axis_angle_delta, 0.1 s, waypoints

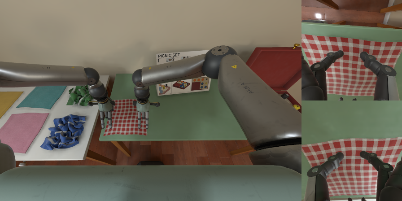R 475 44 40, 1 0 -100, -100 2 -1, 35, tips 0 -27 145, 23 103 129, 0 26 147, -23 102 129. L 474 262 40, -1 1 -100, 100 0 -1, 35, tips 0 27 145, 23 -102 129, 0 -25 147, -23 -102 129. Base. Head 0 54. Camera 129 2 669, 58 0 -81, 0 -100 0

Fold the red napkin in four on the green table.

right position: 0.0 0.0 -1.6; rotation: -0.19 0.20 0.96 0.6; gripper: 3.5; thumb: 0.0 0.0 0.0; index: 0.0 0.0 0.0; middle: 0.0 0.0 0.0; ring: 0.0 0.0 0.0
left position: 0.0 0.1 -1.7; rotation: -0.59 0.38 0.71 0.7; gripper: 3.6; thumb: 0.0 0.0 0.0; index: 0.0 0.0 0.0; middle: 0.0 0.0 0.0; ring: 0.0 0.0 0.0
base: 0.0 0.0 0.0
head: 0.5 -0.1
